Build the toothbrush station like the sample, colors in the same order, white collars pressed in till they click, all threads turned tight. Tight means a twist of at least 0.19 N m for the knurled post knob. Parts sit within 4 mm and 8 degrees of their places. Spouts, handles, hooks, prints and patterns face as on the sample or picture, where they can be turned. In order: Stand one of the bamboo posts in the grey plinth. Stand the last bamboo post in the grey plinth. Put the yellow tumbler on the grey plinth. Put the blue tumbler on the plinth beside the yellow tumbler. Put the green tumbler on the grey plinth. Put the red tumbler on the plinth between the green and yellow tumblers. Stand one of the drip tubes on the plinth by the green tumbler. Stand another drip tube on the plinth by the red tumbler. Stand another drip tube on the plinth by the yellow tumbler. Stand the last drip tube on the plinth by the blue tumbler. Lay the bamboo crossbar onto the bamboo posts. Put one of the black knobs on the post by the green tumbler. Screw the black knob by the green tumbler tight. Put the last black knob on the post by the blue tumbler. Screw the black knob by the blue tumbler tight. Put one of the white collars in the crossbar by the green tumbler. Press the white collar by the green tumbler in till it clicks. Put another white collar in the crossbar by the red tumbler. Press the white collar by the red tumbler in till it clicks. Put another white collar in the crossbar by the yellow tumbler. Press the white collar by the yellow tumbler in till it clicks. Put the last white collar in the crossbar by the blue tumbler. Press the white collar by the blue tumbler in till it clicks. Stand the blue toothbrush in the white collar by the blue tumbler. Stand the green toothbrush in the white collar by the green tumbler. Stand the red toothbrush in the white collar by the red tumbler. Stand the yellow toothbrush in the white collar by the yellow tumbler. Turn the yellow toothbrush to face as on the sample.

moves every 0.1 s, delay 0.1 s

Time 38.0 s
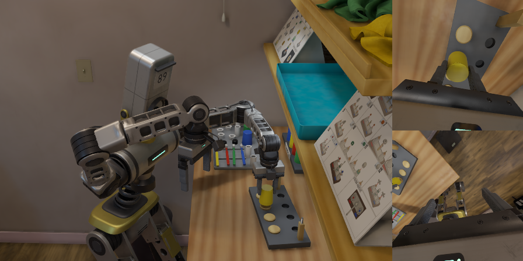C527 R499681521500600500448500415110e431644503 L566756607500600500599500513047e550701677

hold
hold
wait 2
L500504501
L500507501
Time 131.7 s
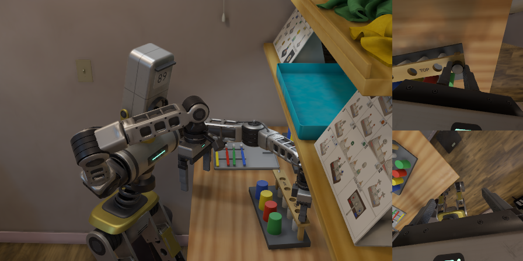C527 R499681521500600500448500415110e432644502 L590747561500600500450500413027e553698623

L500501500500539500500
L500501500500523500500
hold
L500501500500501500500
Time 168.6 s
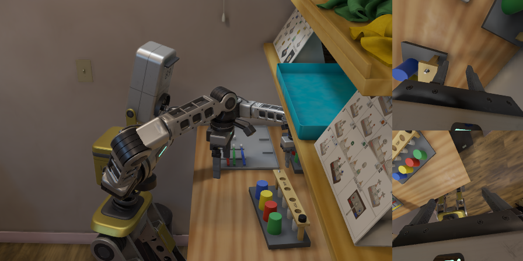C527 R518681538500600500471500404110e458644503 L595750654500600500598500519042e533700695

L465505546500489501500
L464506546500489501500
L464506546500489500500
L465505546500489500500
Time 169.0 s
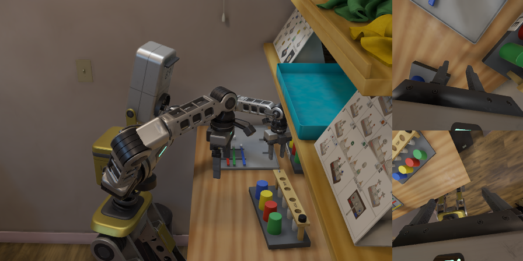C527 R518681538500600500471500404110e458644503 L581752674500600500594500535042e517701713

L465505546500489501500
L465506546500489501500
L465507546500489500500
L465507546500489500500
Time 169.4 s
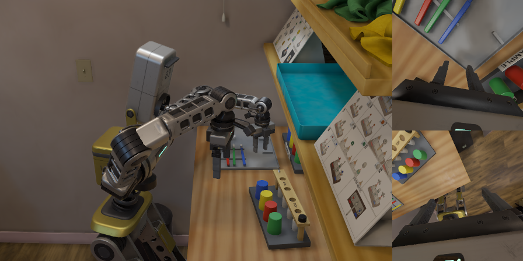C527 R518681538500600500471500404110e458644503 L567754694500600500587500550042e498700723

L465506545500489500500
L465506545500489501500e458497509
L465506546500489501500e460500506
L466508546500489500500
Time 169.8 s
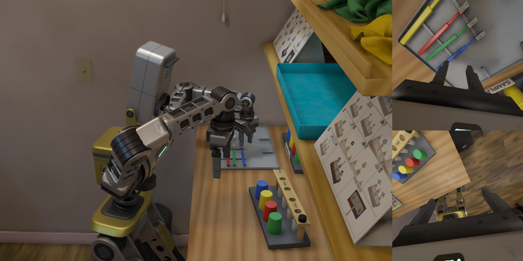C527 R518681538500600500471500404110e458644503 L553757714500600500577500563042e480699728

L466509545500489500500
L467511543501489500500
L470514540501490500500
L476517531500493500500
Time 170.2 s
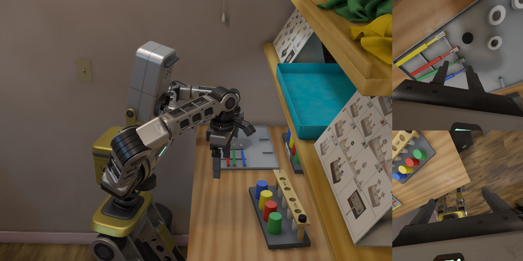C527 R518681538500600500471500404110e458644503 L539761734500600500566500575042e467698728

L484517521500495500500
L492513511
L496507505
L499503502
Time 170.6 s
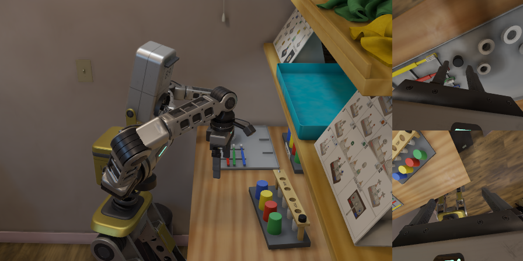C527 R518681538500600500471500404110e458644503 L534768742501600500561500579042e464697728

hold
hold
hold
hold
L500507499500499501500e500503500
